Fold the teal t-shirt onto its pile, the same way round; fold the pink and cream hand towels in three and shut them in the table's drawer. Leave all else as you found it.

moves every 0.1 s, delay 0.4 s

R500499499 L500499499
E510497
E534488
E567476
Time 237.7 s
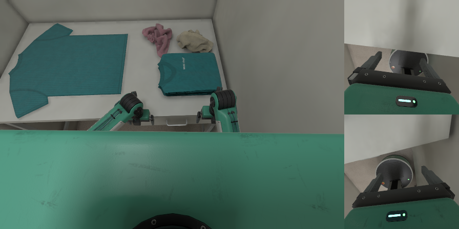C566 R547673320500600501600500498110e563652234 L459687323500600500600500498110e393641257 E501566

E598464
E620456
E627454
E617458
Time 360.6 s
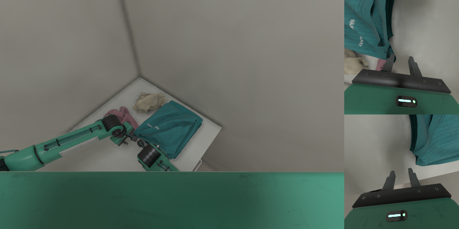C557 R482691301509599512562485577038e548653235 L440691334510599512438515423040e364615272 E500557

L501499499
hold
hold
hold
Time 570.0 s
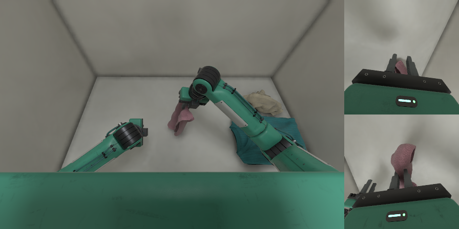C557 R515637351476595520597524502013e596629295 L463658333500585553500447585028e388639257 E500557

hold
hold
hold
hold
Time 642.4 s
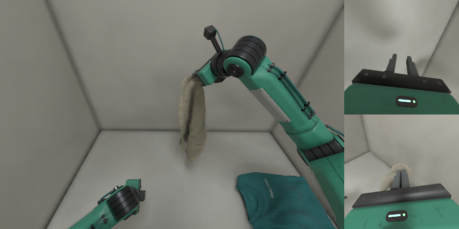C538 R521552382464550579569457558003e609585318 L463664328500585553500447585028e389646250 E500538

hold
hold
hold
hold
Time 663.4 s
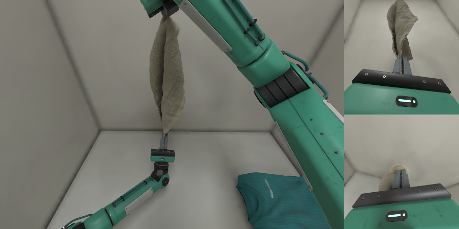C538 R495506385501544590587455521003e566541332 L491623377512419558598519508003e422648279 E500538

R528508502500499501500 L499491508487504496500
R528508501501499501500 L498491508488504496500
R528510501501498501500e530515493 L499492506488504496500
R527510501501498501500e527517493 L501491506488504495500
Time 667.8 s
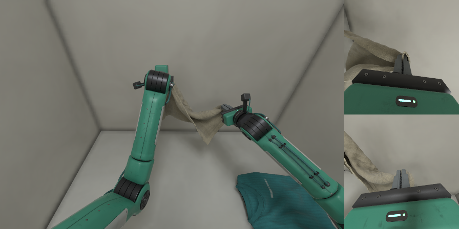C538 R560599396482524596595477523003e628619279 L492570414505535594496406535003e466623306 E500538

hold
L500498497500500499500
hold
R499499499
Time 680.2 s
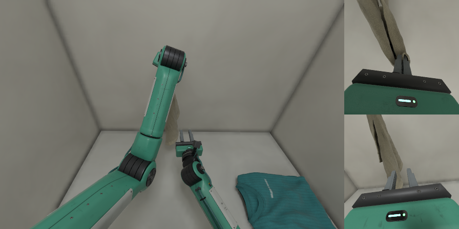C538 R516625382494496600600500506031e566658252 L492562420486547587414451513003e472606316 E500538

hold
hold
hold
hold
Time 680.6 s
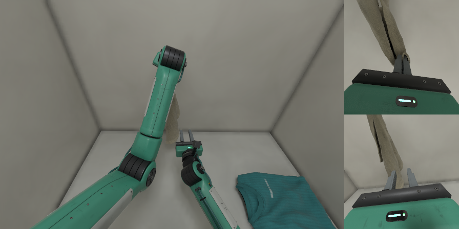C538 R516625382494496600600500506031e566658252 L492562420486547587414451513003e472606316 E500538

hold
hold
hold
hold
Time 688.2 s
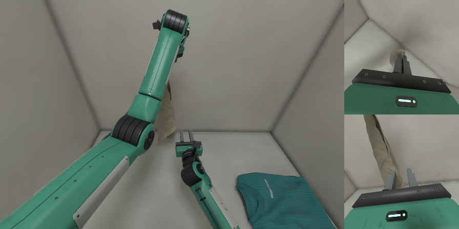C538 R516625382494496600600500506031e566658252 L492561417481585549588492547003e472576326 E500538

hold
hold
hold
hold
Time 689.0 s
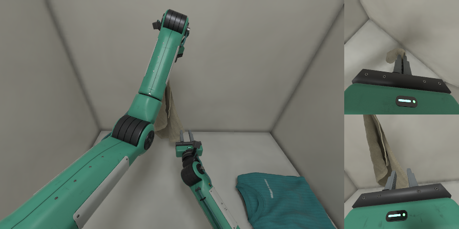C538 R516625382494496600600500506031e566658252 L492561417481585549588492547003e472576326 E500538

hold
hold
hold
hold
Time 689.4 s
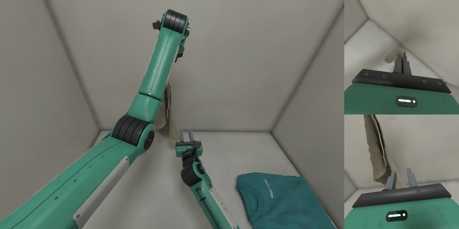C538 R516625382494496600600500506031e566658252 L492561417481585549588492547003e472576326 E500538

hold
hold
hold
hold
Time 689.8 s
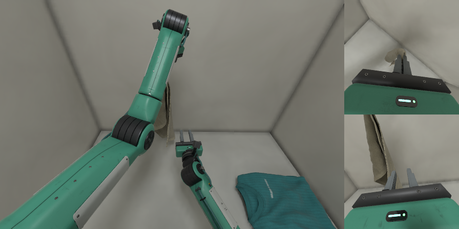C538 R516625382494496600600500506031e566658252 L492561417481585549588492547003e472576326 E500538

hold
hold
hold
hold
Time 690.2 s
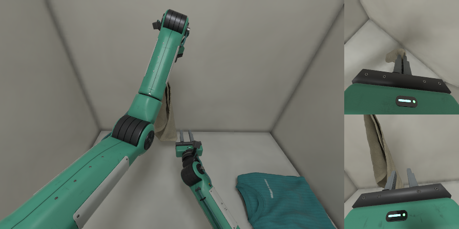C538 R516625382494496600600500506031e566658252 L492561417481585549588492547003e472576326 E500538

hold
hold
hold
hold
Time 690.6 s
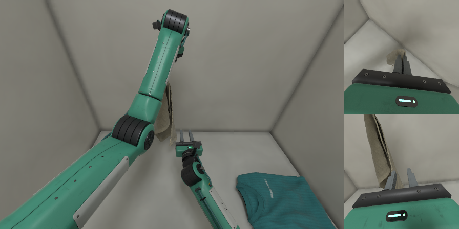C538 R516625382494496600600500506031e566658252 L492561417481585549588492547003e472576326 E500538

hold
hold
hold
hold
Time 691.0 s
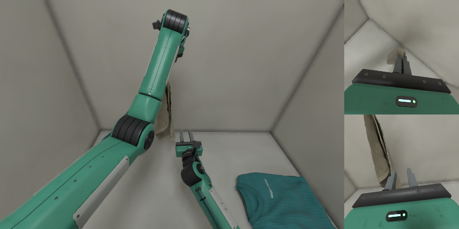C538 R516625382494496600600500506031e566658252 L492561417481585549588492547003e472576326 E500538

hold
hold
hold
hold
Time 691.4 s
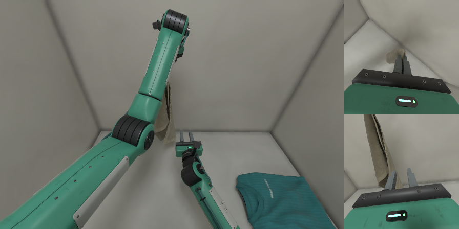C538 R516625382494496600600500506031e566658252 L492561417481585549588492547003e472576326 E500538

hold
hold
hold
hold
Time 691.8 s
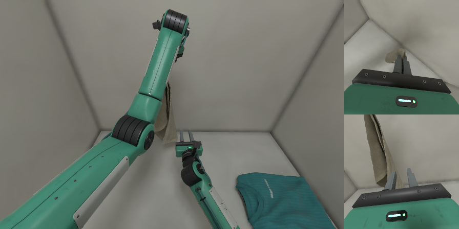C538 R516625382494496600600500506031e566658252 L492561417481585549588492547003e472576326 E500538

hold
hold
hold
hold
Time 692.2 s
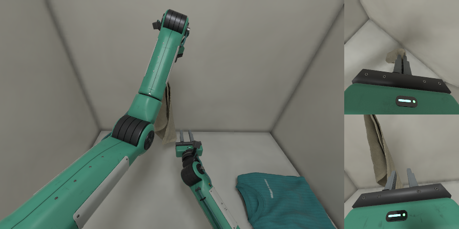C538 R516625382494496600600500506031e566658252 L492561417481585549588492547003e472576326 E500538

hold
hold
hold
hold
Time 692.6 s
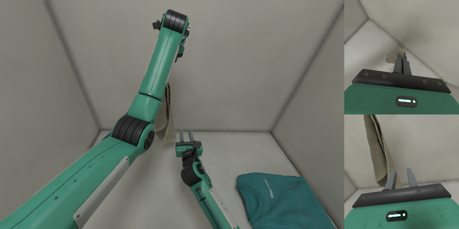C538 R516625382494496600600500506031e566658252 L492561417481585549588492547003e472576326 E500538

hold
hold
hold
hold
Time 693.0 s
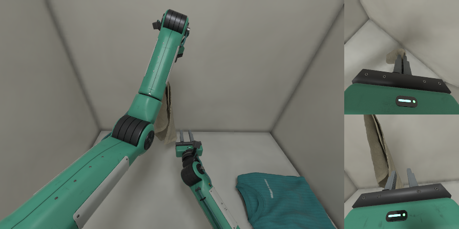C538 R516625382494496600600500506031e566658252 L492561417481585549588492547003e472576326 E500538

hold
hold
hold
hold
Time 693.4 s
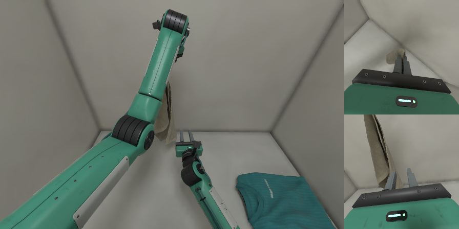C538 R516625382494496600600500506031e566658252 L492561417481585549588492547003e472576326 E500538

hold
hold
hold
hold
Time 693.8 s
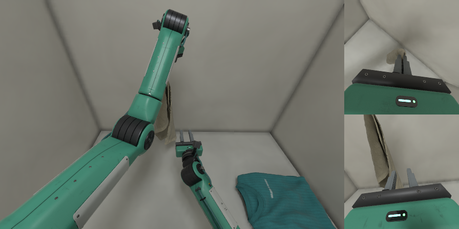C538 R516625382494496600600500506031e566658252 L492561417481585549588492547003e472576326 E500538

hold
hold
hold
hold
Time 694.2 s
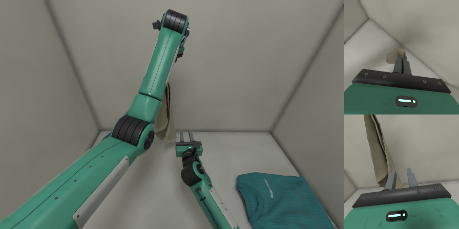C538 R516625382494496600600500506031e566658252 L492561417481585549588492547003e472576326 E500538

hold
hold
hold
hold
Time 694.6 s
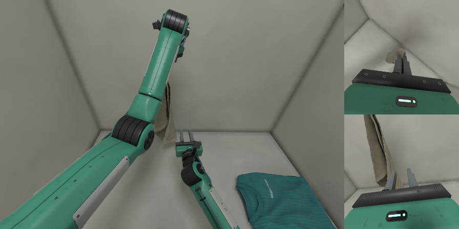C538 R516625382494496600600500506031e566658252 L492561417481585549588492547003e472576326 E500538

hold
hold
hold
hold
hold
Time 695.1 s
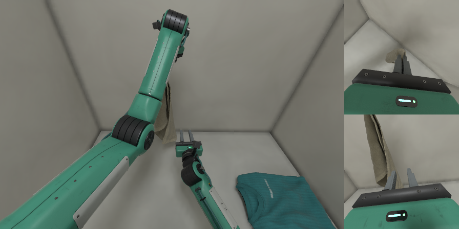C538 R516625382494496600600500506031e566658252 L492561417481585549588492547003e472576326 E500538

hold
hold
hold
hold
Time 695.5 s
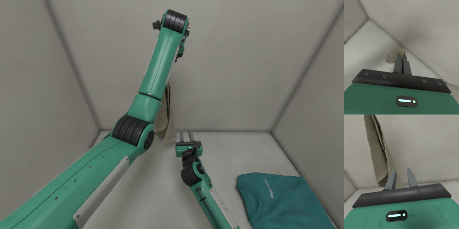C538 R516625382494496600600500506031e566658252 L492561417481585549588492547003e472576326 E500538

hold
hold
hold
R493490503501500500497
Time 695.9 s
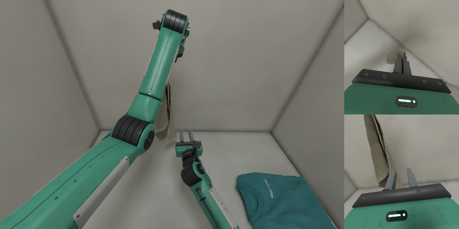C538 R516625382494496600600500506031e566658252 L492561417481585549588492547003e472576326 E500538

R486481506
R483478508502500500500
R484480508
R485481508502499500500
R486481508502499500496
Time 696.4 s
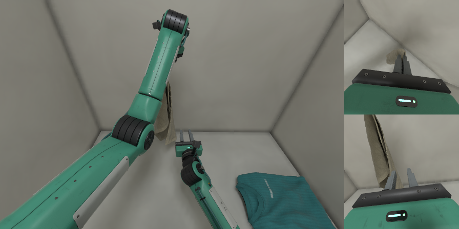C538 R515624383494496600600500506028e565658253 L491561417481585549588492547003e472576327 E500538

R487482508502500500500
R487482508502500500500e491494519
R488485508502499500500
R490485509502499500496
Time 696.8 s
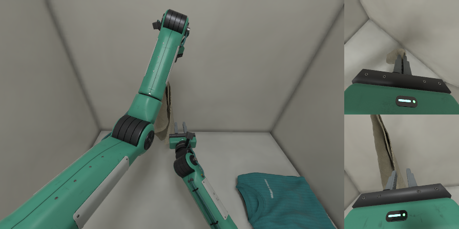C538 R508615387494493600600500506028e559656260 L492561417481585549588492547003e472576326 E500538

R491487509502500500500
R492488508502500500500
R493489508502500500500
R493489509
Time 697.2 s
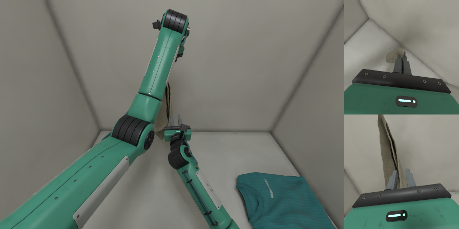C538 R503608391493490599600500507024e555654268 L492561417481585549588492547003e472576326 E500538

R494490509501499500500
R494491509501499500497
R495492509501500500500
R495491510502500500500
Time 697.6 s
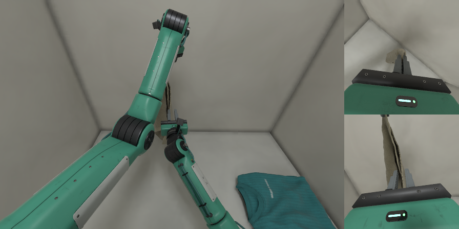C538 R500603395493488599600500507020e552651272 L492561417481585549588492547003e472576326 E500538

R495492510
R495493510501500500500
R497493509
R498494509501500501497
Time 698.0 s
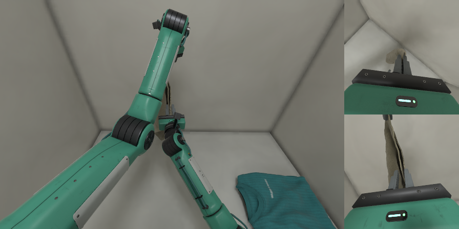C538 R497599400493486599600500507017e549649277 L492561417481585549588492547003e472576326 E500538

R498495510502500501500
R498497509e498494511
R499497505
hold
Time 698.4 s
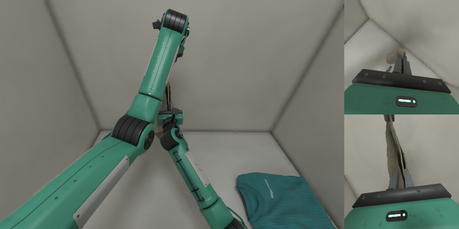C538 R495597405493485599600500508017e547646281 L492561417481585549588492547003e472576326 E500538

hold
hold
hold
hold
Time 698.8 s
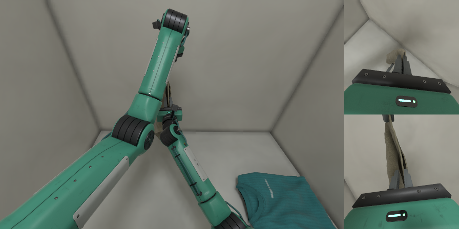C538 R495595409493483598600501507014e546644284 L492561417481585549588492547003e472576326 E500538

hold
hold
hold
hold
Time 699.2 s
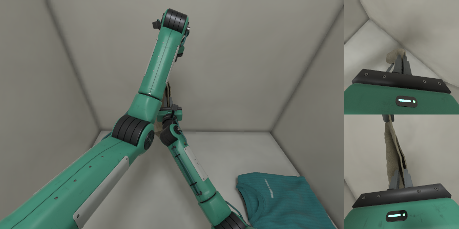C538 R495595409493483598600501508014e546644285 L492561417481585549588492547003e472576326 E500538

R500498499
R500496501
R500493504
R499492505
R499492506
R499493506
R499495505
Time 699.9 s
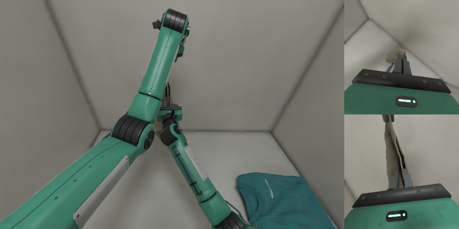C538 R495594410493483598600501508014e546644285 L492561417481585549588492547003e472576326 E500538

R500496506
R500497507
R499498506
R499498504
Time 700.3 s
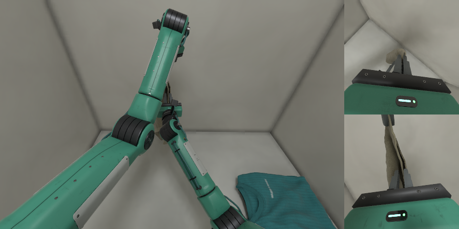C538 R495592413493483598600501508014e545642288 L492561417481585549588492547003e472576326 E500538

hold
hold
R500499499500500500497
R499499499
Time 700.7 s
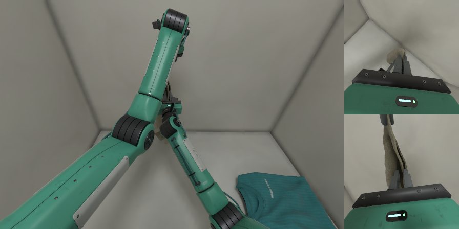C538 R494591416493483598600501508014e544640291 L492561417481585549588492547003e472576326 E500538

hold
hold
R500499499500500500497
hold
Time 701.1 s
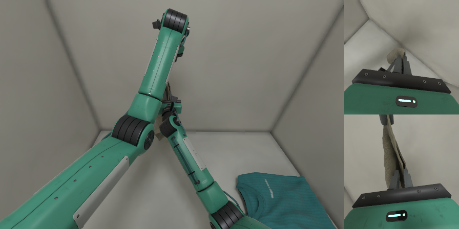C538 R494591417493483598600501508011e544640291 L492561417481585549588492547003e472576326 E500538

R499498499500500500504
R499498500
R499499502
R500499503
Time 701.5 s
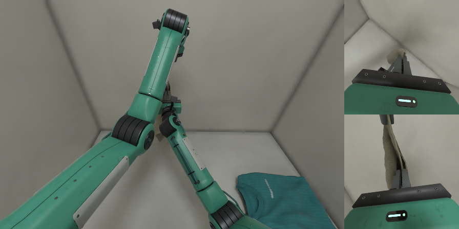C538 R494591417493483598600501508005e544640291 L492561417481585549588492547003e472576326 E500538

R499499504
R499500504
R500500503
R500501502
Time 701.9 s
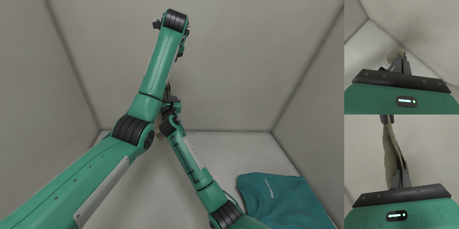C538 R494591418493483598600501507008e543639292 L492561417481585549588492547003e472576326 E500538

R500502501
R500503501
R500505501
R500507501
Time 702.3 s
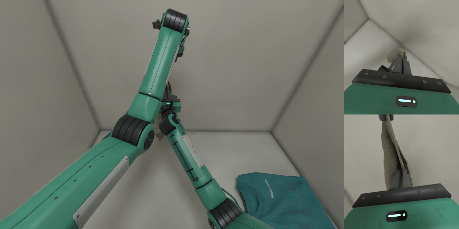C538 R494591420493483598600501508008e543638293 L492561417481585549588492547003e472576326 E500538

R500508500
R500509500
R500510500e500500500
R500511500
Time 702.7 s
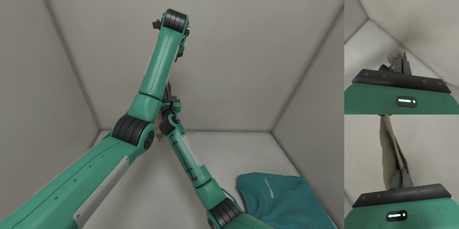C538 R494593421493483598600501508008e542638293 L492561417481585549588492547003e472576326 E500538

R500512500
R500513500
R500513499
R500507498
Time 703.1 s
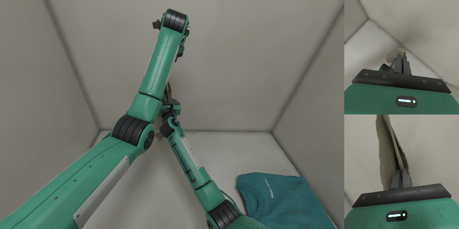C538 R494597422493483598600501507008e542639291 L492561417481585549588492547003e472576326 E500538

R500502498
hold
hold
hold
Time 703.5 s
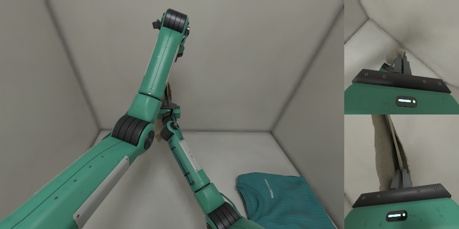C538 R494603422493483598600501508008e541640290 L492561417481585549588492547003e472576326 E500538

hold
hold
hold
R501498499
